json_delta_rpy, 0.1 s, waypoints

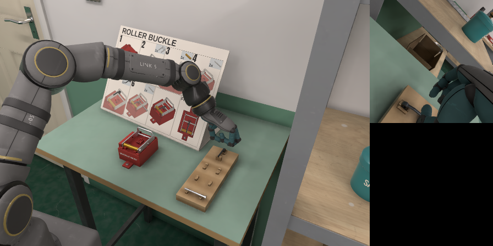R 495 -295 63, 5 -3 -100, -23 -97 2, 8, tips 14 25 90, 15 54 92, 5 37 62. Base. Camera -126 -399 573, 77 27 -58, 33 -95 0

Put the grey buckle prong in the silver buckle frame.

{"arm": {"position": {"x": -1.3, "y": 0.9, "z": -19.7}, "rotation": {"roll": -0.1, "pitch": -0.1, "yaw": 0.2}, "grip": 0.10, "thumb": {"thumb_x": 0.1, "thumb_y": 0.6, "thumb_z": 0.9}, "index": {"index_x": 0.0, "index_y": -0.2, "index_z": 0.0}, "middle": {"middle_x": 0.0, "middle_y": 0.1, "middle_z": 0.2}}, "base": {"forward": 0.5, "left": -0.3, "turn_left": 0.0}}
